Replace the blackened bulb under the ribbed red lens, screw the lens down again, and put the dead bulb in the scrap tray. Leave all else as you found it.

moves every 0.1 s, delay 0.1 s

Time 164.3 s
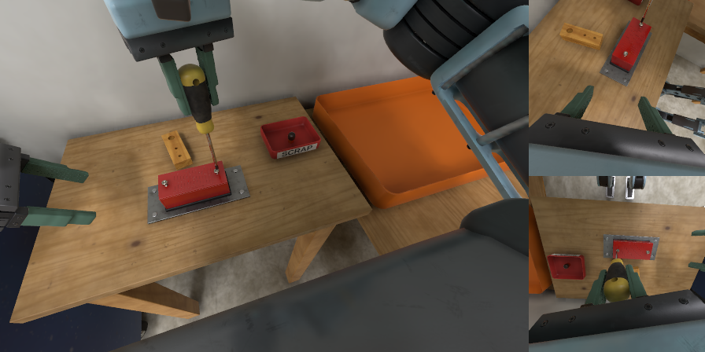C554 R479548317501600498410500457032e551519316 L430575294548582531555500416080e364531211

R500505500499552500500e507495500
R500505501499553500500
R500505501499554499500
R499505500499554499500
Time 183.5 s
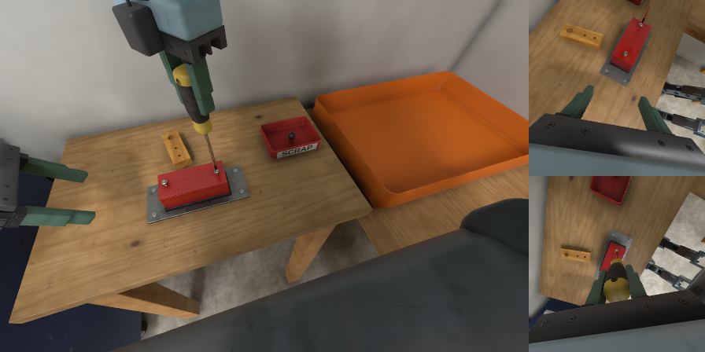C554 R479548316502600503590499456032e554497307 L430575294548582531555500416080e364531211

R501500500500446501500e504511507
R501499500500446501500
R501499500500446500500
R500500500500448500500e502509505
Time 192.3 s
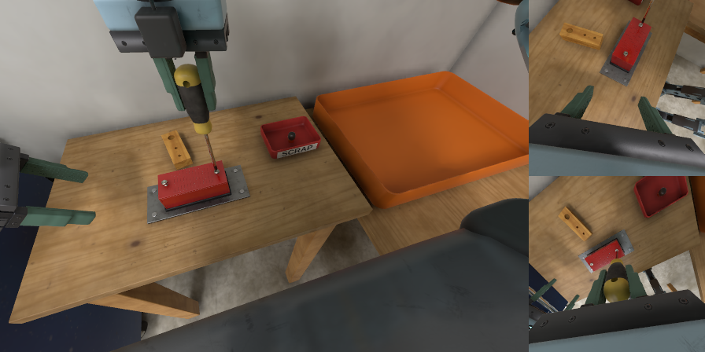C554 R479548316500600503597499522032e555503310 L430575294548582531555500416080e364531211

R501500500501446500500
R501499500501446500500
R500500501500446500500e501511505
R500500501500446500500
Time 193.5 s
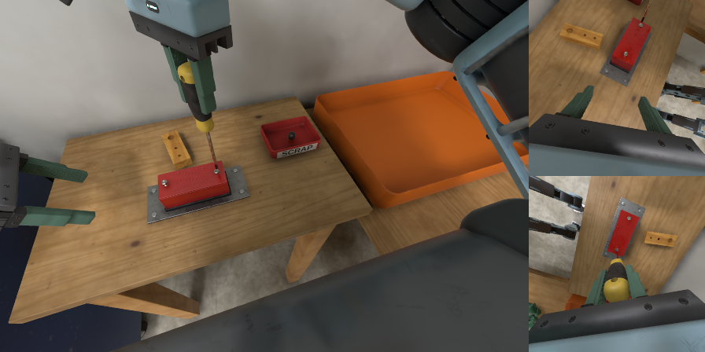C554 R480548317499600498411500546032e553516315 L430575294548582531555500416080e364531211

R499500500500446500500e498495498
R500500499500451500500
R500504499501476500500e502496499
R500509500500505500500e505492498
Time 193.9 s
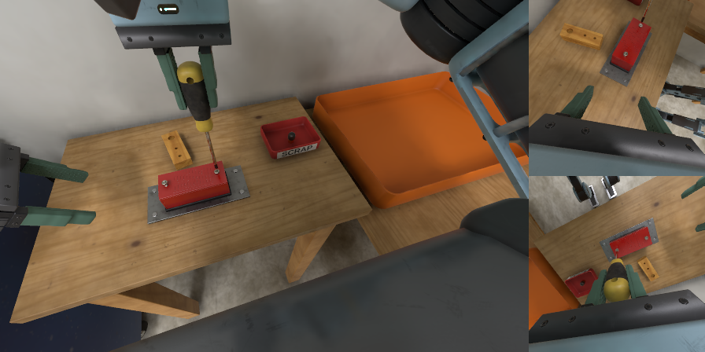C554 R479549317500600497403499475032e553516315 L430576294548582531555500416080e364531211

R500505500500530500500e506489497
R501502501500544499500e505490497
R500502501500550499500
R500502500500548499500
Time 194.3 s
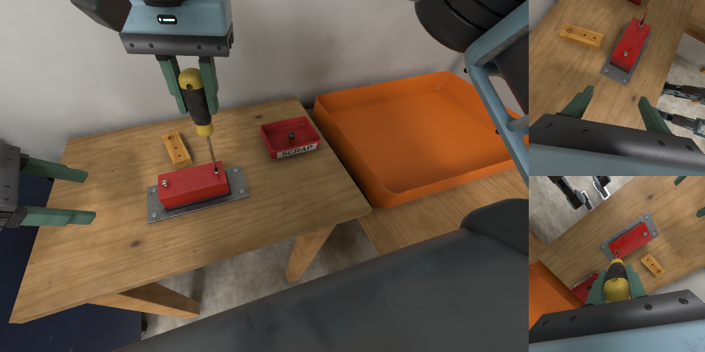C554 R479550317498600497403499523032e555511314 L430575294548582531555500416080e364531211

R500502500500530500500e503493498
hold
hold
hold
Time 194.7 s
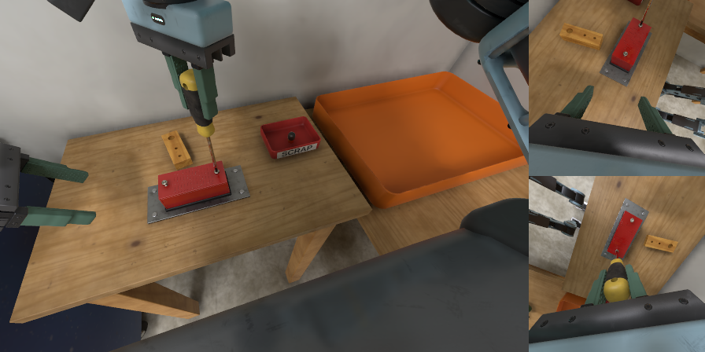C554 R479550317497600498417499556032e556509313 L430575294548582531555500416080e364531211

R500502500500519499500
R500502500500538499500
R500503500500546499500e503491496
R500503500500543499500
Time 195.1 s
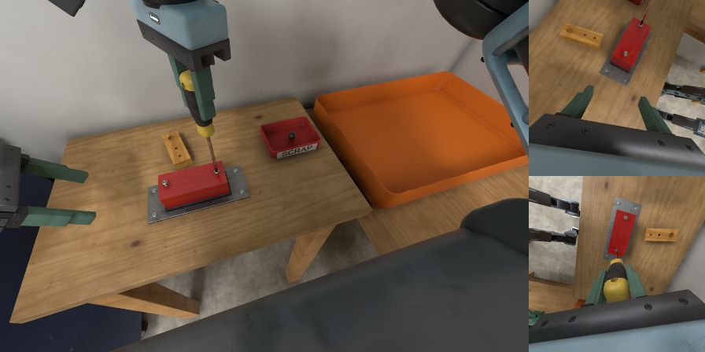C554 R479550317497600499443499582032e557507312 L430575294548582531555500416080e364531211

R500503500500527499500
hold
hold
hold
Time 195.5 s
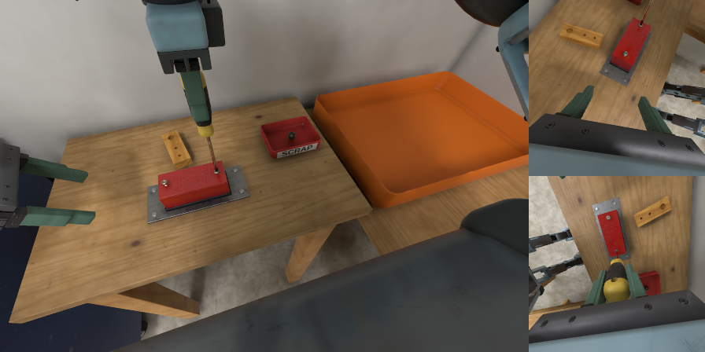C554 R479550316497600500473499596032e557505312 L430575294548582531555500416080e364531211

R500503500500519500500
R500503500500538499500e501490495
R500503500500546499500
R500503499500543499500
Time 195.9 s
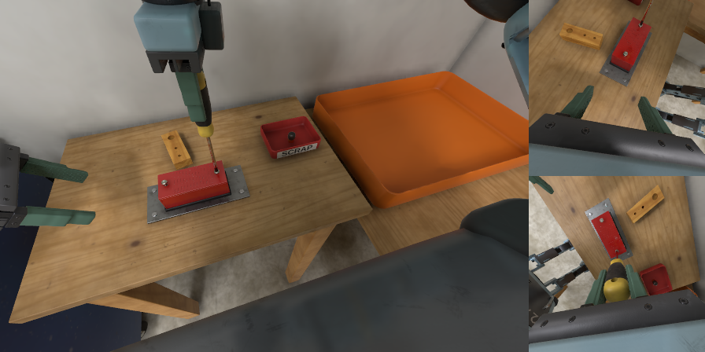C554 R479550316497600501509500600032e557502310 L430575294548582531555500416080e364531211

R500503500500527499500
R500503500
hold
hold
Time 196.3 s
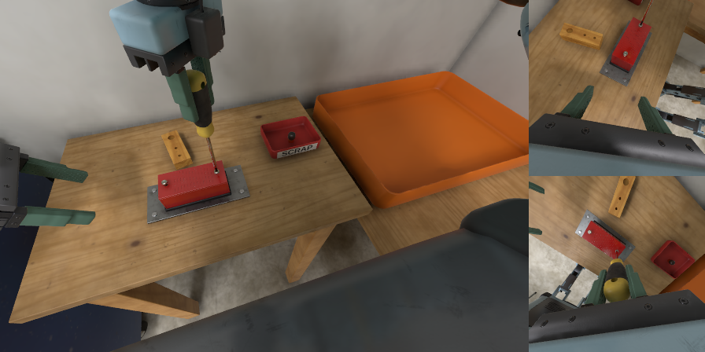C554 R479550316497600502540499592032e557501309 L430575294548582531555500416080e364531211

R500503500500520499500e499493496
R500503500500536499500
R500503500500527499500
R500503500
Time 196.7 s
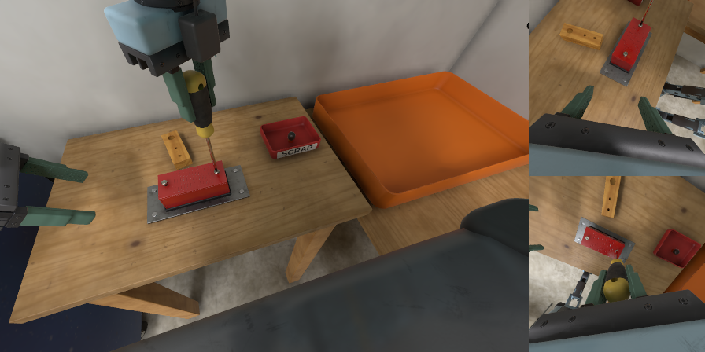C554 R479550316498600503566499575032e556498308 L430575294548582531555500416080e364531211

hold
hold
R500502500500497500500
R500500500500492500500
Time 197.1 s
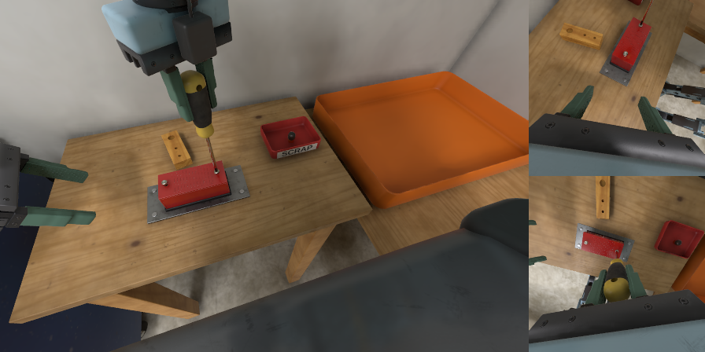C554 R479550316498600503568499573032e556498308 L430575294548582531555500416080e364531211

R500495500
R498490499499496500500e497495497
R485489495500494500500e484494494
R471492490500490500500e470498493
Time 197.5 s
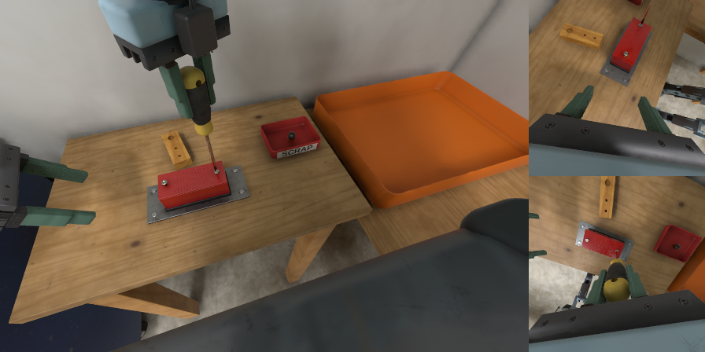C554 R478547316498600502562500578032e554497307 L430575294548582531555500416080e364531211

R462493487500488500500e462501491
R461493488500488500500e461502489
R464493488500489500500
R469494489500486500500
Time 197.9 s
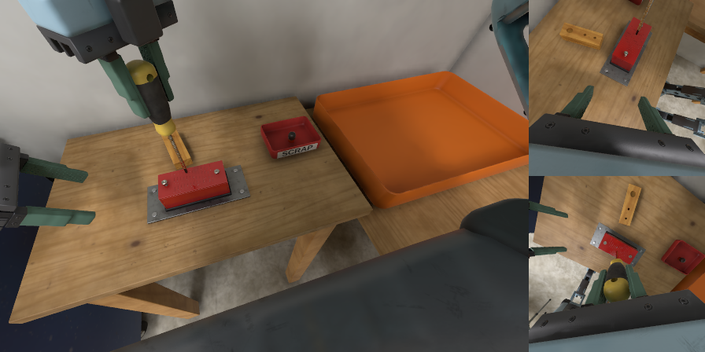C554 R462544311498600502547499588032e537498302 L430575294548582531555500416080e364531211

R481496494500471501500
R494498499500456501500e495508502
R501500502500449501500e500508505
R501500501500447501500
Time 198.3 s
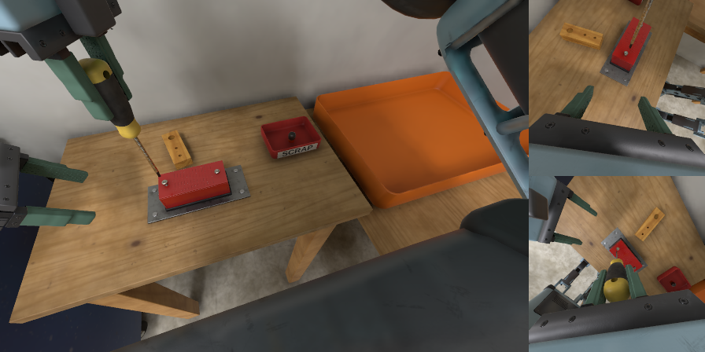C554 R456542309497600500489500599032e532501302 L430575294548582531555500416080e364531211

R500499500501447501500e498510505
R499500500501447501500
R500500500500447500500e496508502
R500500501500447500500
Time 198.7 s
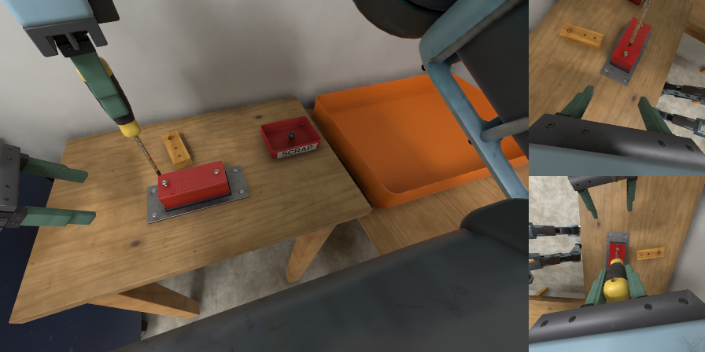C554 R456542309498600499428499569032e531506304 L430575294548582531555500416080e364531211

R500500501501447501500e496505501
R499500500501447501500
R500499500500447501500
R500500500500447500500e495506500
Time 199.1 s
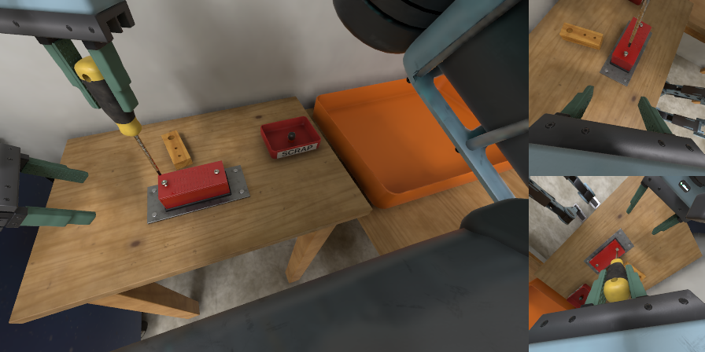C554 R455542309499600498400499496032e529509304 L430575294548582531555500416080e364531211

R500500500501447500500e497497497
R499500499501447501500e498494497
R499500500500447501500
R500500500500451501500e497502500
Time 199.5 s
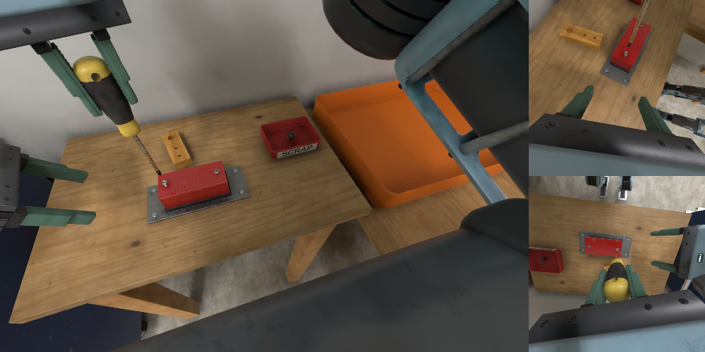C554 R455543309502600498433500426032e528509304 L430575294548582531555500416080e364531211

R500504500500469500500
R500505500500489500500
R500506500500498500500
R500505500
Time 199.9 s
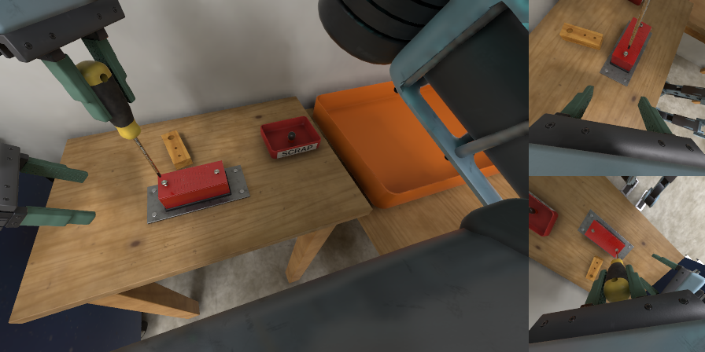C554 R455544309502600499465500406032e528510304 L430575294548582531555500416080e364531211

R500503500
hold
R500501500
hold
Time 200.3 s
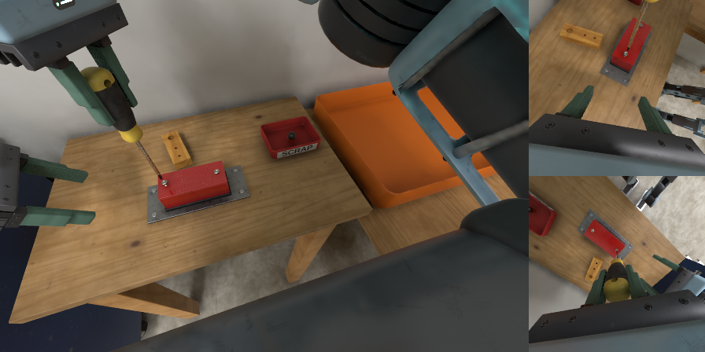C554 R455545309502600499465500406032e528511304 L430575294548582531555500416080e364531211

hold
hold
R500501501
R500504501
R500504501
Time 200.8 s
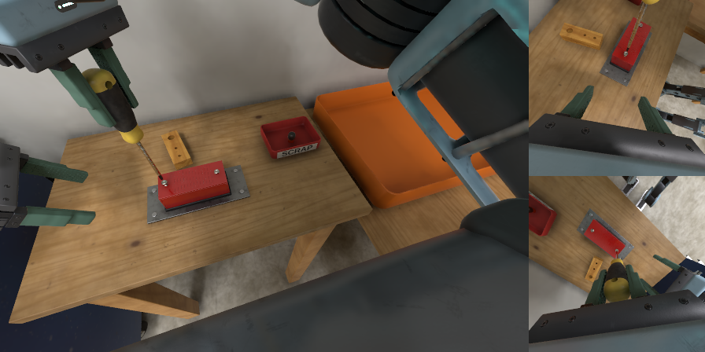C554 R455546309502600499465500406032e528511305 L430575294548582531555500416080e364531211

R500503501
R500502500
R500502500500501500500
R500502500500508500500
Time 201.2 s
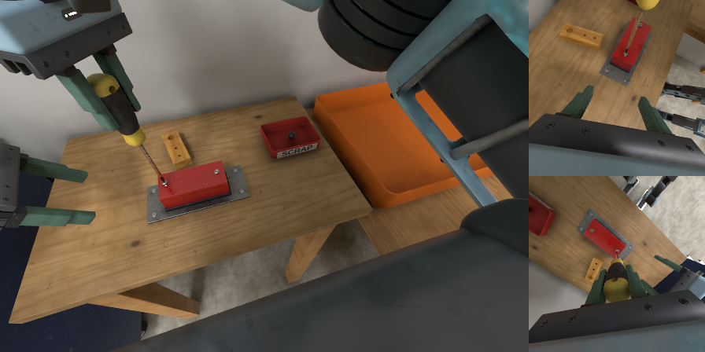C554 R455547309502600499465500406032e528512305 L430575294548582531555500416080e364531211

R500501500500517500500
R500500500499532500500e502496500
R501500500499546499500
R501499500500553499500
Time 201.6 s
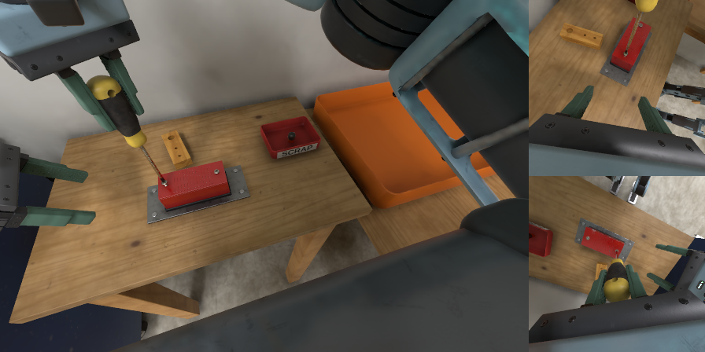C554 R455548310501600497427499432032e529511305 L430575294548582531555500416080e364531211

R500500500500554499500e504493499
R500500500500554499500
R500500500500554499500e505491498
R501501500500554499500
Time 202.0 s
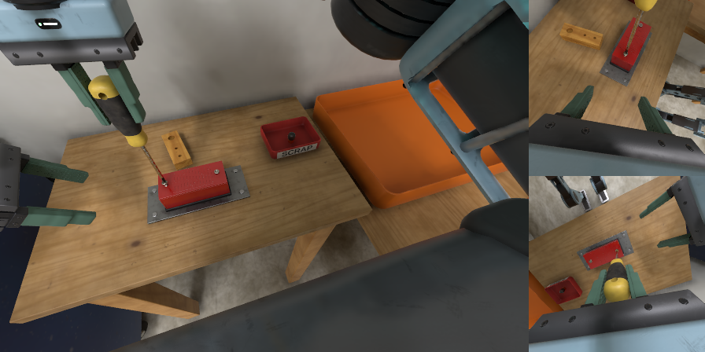C554 R455548310499600497400499507032e531508305 L430576294548582531555500416080e364531211

R501501500500554499500e505492498
R501501500500554499500
R500501500500554499500e503490496
R500502500500554498500
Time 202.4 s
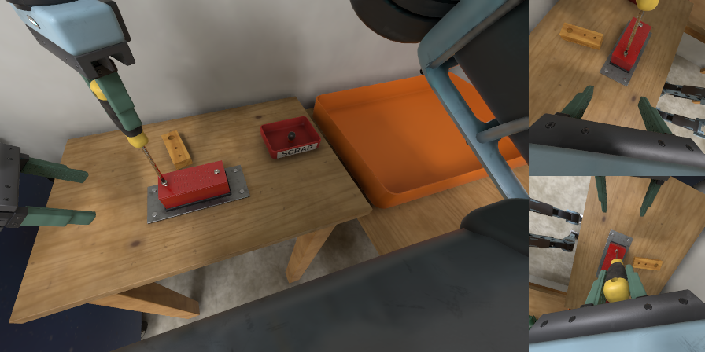C554 R455548309497600499437499577032e533504304 L430575294548582531555500416080e364531211

R500503500500555498500e501489494
R500503500500554498500
R500504500500554499500e500489493
R500504500500554499500e499488492
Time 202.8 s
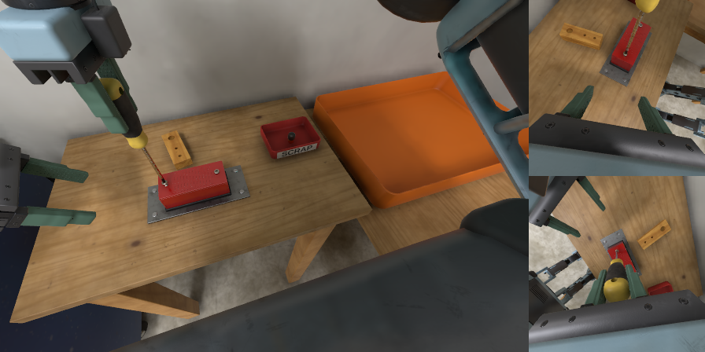C554 R455548310497600501514500599032e533500301 L430575294548582531555500416080e364531211

R500505500500554498500e497489491
R499505500500554498500e496489490
R500504500500554498500e495490490
R500504500500554498500e495491490
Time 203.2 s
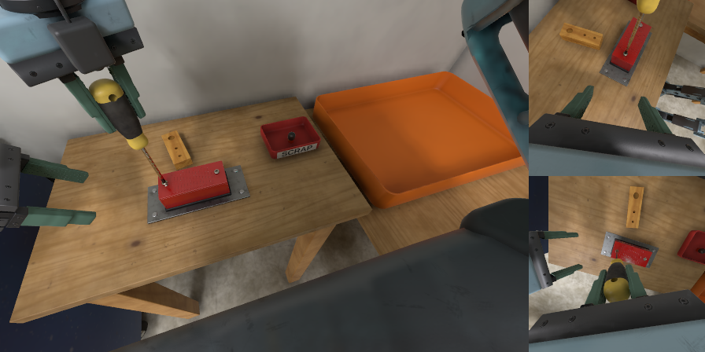C554 R455548310498600503582500557032e532495297 L430576294548582531555500416080e364531211

R500505500500554498500e494491489
R500505500500553498500
R500505500500552499500e495499496
R499505500500552499500e496503499
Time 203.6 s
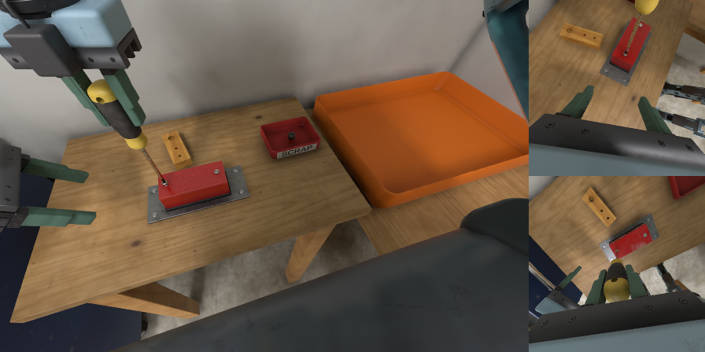C554 R455548310500600503598500481032e530492294 L430576294548582531555500416080e364531211

R499505500500551499500e496504501
R499504501500551499500e497506504
R500505501500551499500
R500505501500536499500
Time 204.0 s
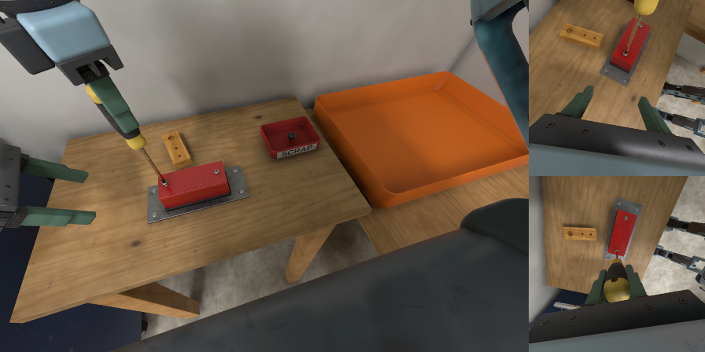C554 R455548310502600501557499418032e529493294 L430576294548582531555500416080e364531211

R500505500500515499500
hold
hold
R500499500
R500495500500496500500e501504503
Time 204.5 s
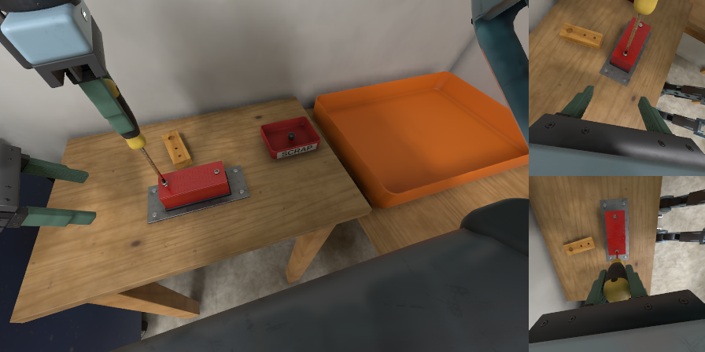C554 R455548310502600501545499411032e528493294 L430576294548582531555500416080e364531211

R500494500500477500500e503514512
R500496500500457501500e504518516
R500498500500448501500e504514512
R501500500500446500500
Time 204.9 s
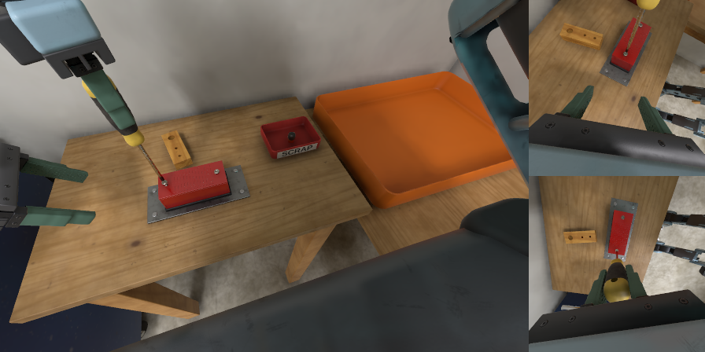C554 R455547310502600502578500438032e530498298 L430575294548582531555500416080e364531211

R501499500500446501500e503507507
R500499500500447501500
R500499499500447501500
R500501499500447501500e503508506
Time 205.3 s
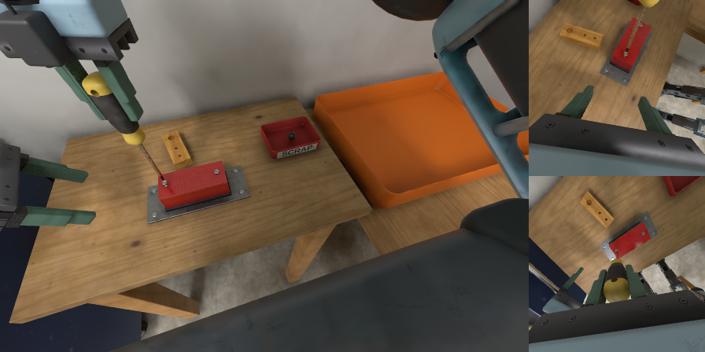C554 R455546310500600503599500514032e531502302 L430575294548582531555500416080e364531211

R501500500500447501500e503502503
R501499500501447500500
R501499500501447500500e501506504
R500500500500447501500
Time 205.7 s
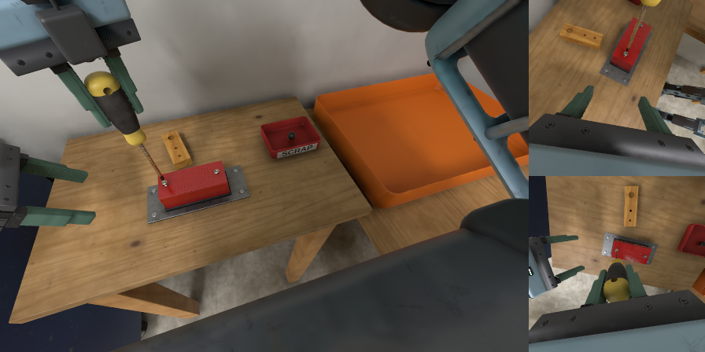C554 R455546309498600502559499581032e532504303 L430575294548582531555500416080e364531211

R500500501500447501500
R500500501500447500500e499509503
R500500500500446500500
R500500499501446501500e498508503
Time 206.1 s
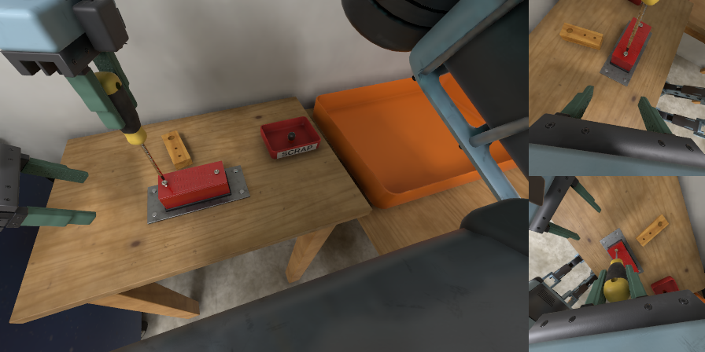C554 R455546310498600499472500596032e531509305 L430575294548582531555500416080e364531211

R500500500501446501500
R500499501500446501500e497505501
R499500500500446501500
R500500500501447501500
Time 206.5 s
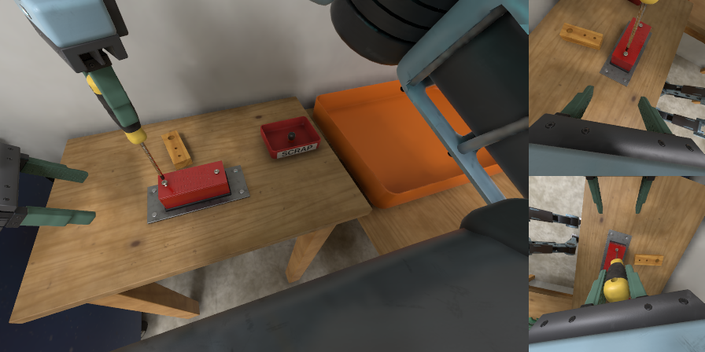C554 R455547310498600498416499554032e530512306 L430575294548582531555500416080e364531211

R500500500501447500500e496504499
R500500500500446500500
R500499500500446501500e496502499
R499500500501448501500e500494497
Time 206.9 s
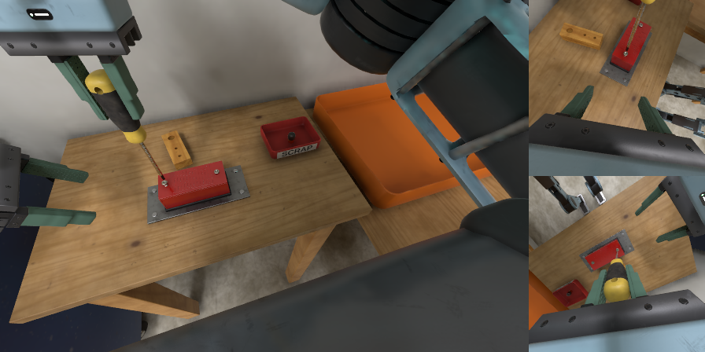C554 R455547310500600497403500477032e528514306 L430575294548582531555500416080e364531211

R500501500501466501500
R500502499500488500500
R500505500500505500500
R500507500500516500500
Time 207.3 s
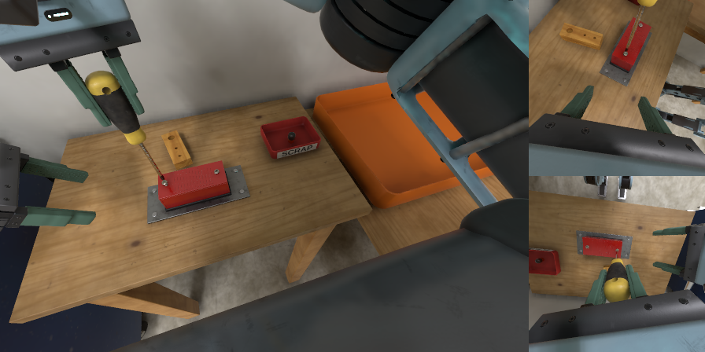C554 R455547309501600498419500442032e529513306 L430575294548582531555500416080e364531211

R500505500499531500500
R500502501500544499500e504496500
R500501501500551499500
R500501501500553499500e505492499
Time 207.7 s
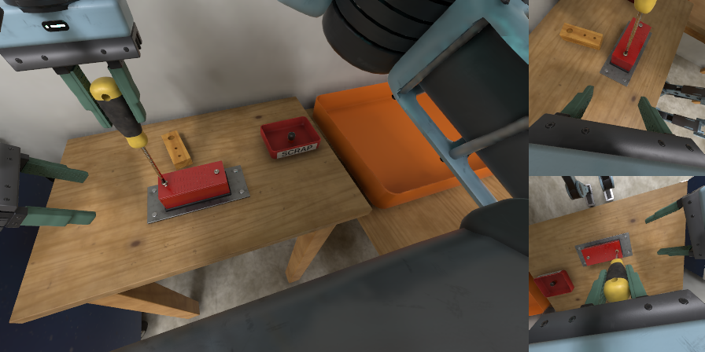C554 R455549310499600497401499490032e530512306 L430575294548582531555500416080e364531211

R501501500500553499500
R501501500500553499500e504490498
R500501500500552499500
R500501500500552498500
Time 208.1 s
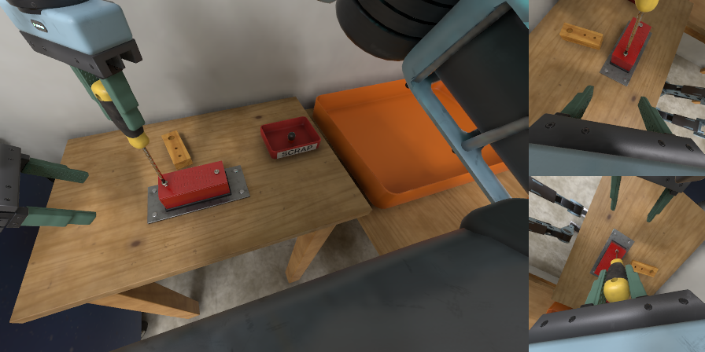C554 R455549310497600498423499564032e532508306 L430575294548582531555500416080e364531211

R500501500500553498500e501491496
R500501500500553499500
R501501500500552499500
R500502500500552499500
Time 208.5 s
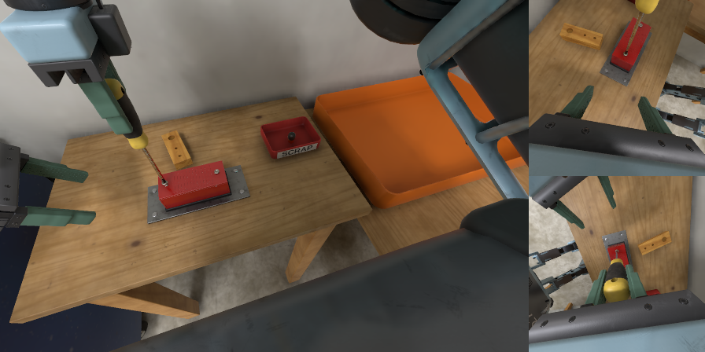C554 R455549310497600500492499600032e533505304 L430575294548582531555500416080e364531211

R500502500500553499500
R500502500500553498500e498490493
R500502500500552499500
R500502500500552499500e497489492
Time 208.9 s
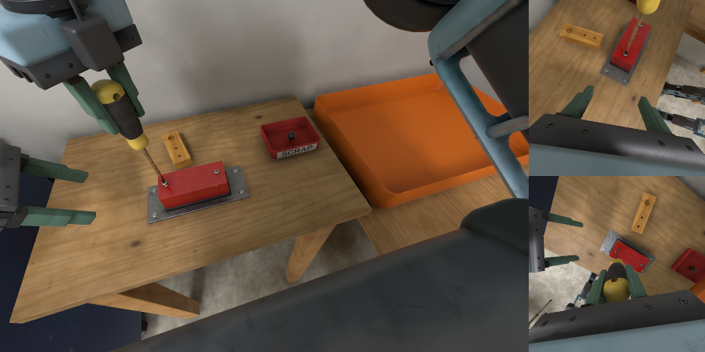C554 R455549310498600502565500576032e533501302 L430575294548582531555500416080e364531211

R499502500500553499500
R499502500500553498500
R499503500500552499500e495491491
R500503501500552499500
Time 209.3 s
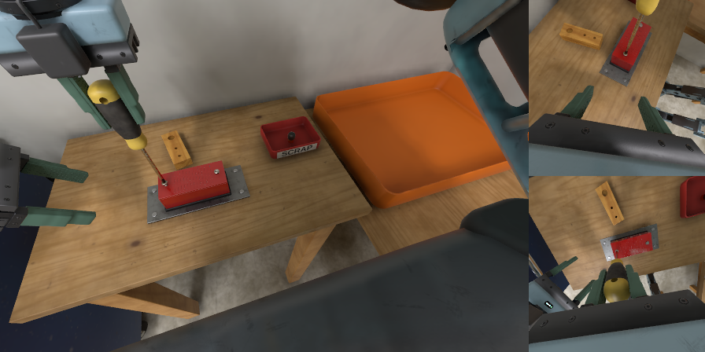C554 R455548310500600503600500506032e531497298 L430575294548582531555500416080e364531211

R500503500500552499500
R499503500500553499500
R499503501500552499500
R499503501500550499500
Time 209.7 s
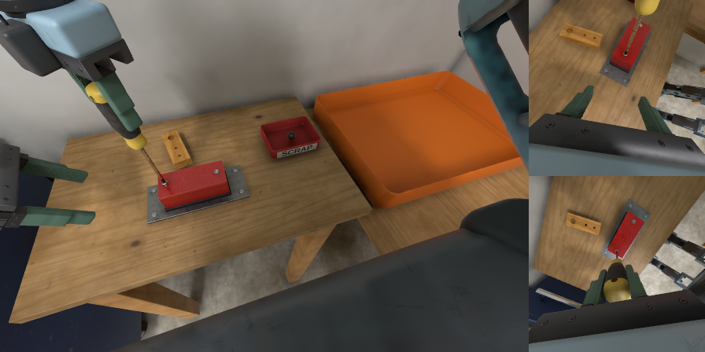C554 R455548310502600502575500434032e529495296 L430575294548582531555500416080e364531211

R500503500500533499500
R500503500500512500500
R500503500500502500500
hold
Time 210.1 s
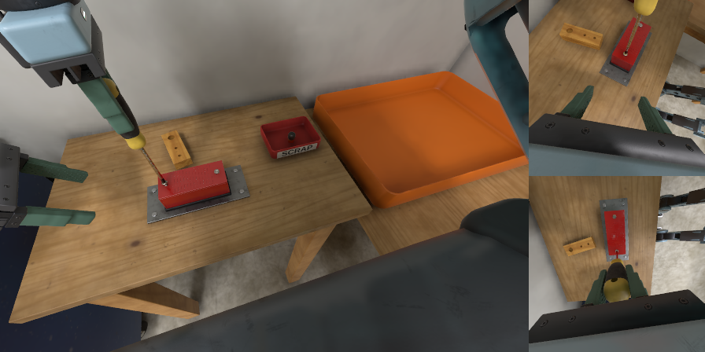C554 R455548310502600501543500410032e529494295 L430575294548582531555500416080e364531211

hold
R499498500
R500495500500495500500
R500494500500477500500e502509508
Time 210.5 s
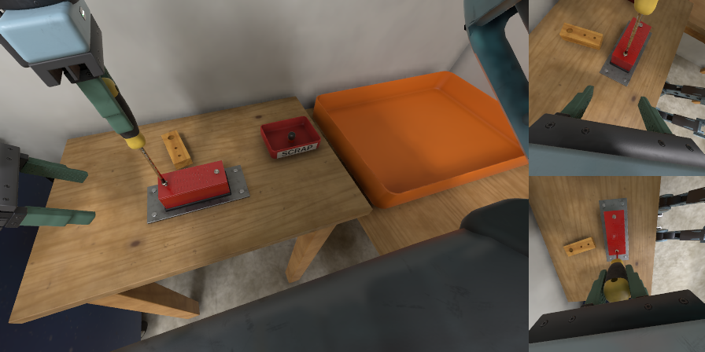C554 R455547310502600501546499411032e529494294 L430575294548582531555500416080e364531211

R500496500500457501500
R500499500500448501500
R501500500500447501500
R501499499500446501500e503507507
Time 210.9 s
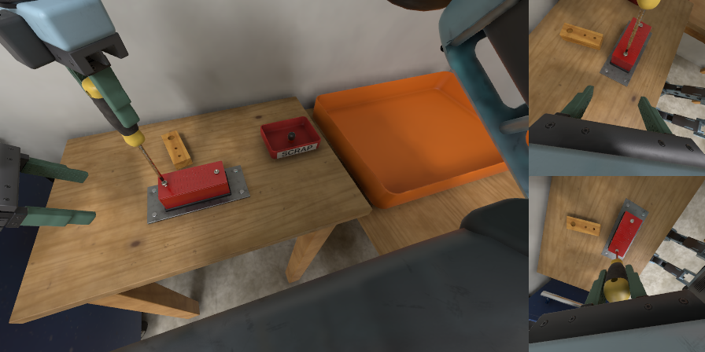C554 R455547310501600502593500463032e530500300 L430575294548582531555500416080e364531211

R501499500500446500500
R500499500501446500500
R500500500500447501500e502508506
R500500500500447501500e503503503
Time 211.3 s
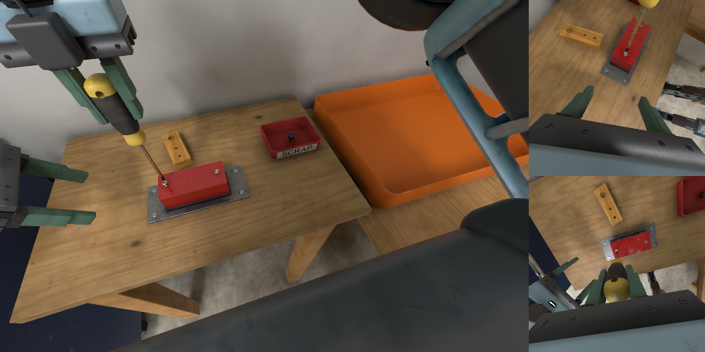C554 R455547309499600502591499542032e531503302 L430575294548582531555500416080e364531211

R501500500500446501500
R501499500501446500500e502506504
R500499500500446500500
R500500500500446501500e500507504
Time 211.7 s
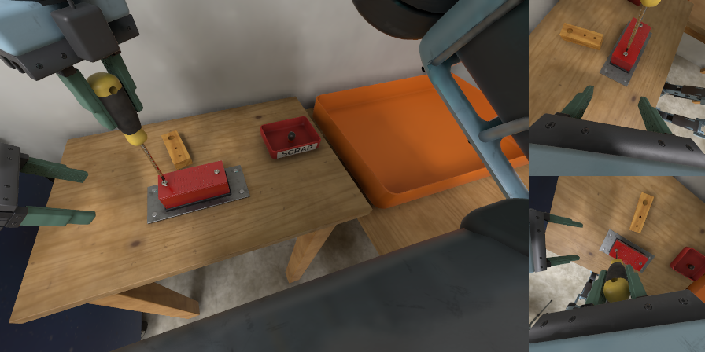C554 R455547310498600501532499595032e532506304 L430575294548582531555500416080e364531211

R500501500500446501500
R500499501501446501500
R500499500501446501500e498508503
R500500500500446500500
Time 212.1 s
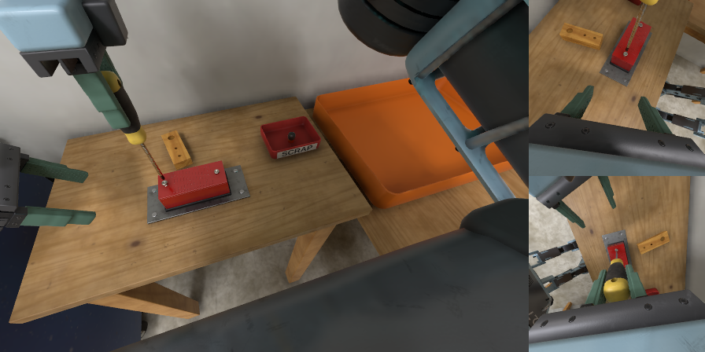C554 R455547310497600499453499588032e532510306 L430575294548582531555500416080e364531211

R500500500500446500500e496505500
R499501500501446501500
R500499500501446501500
R500499500500446500500e496504499
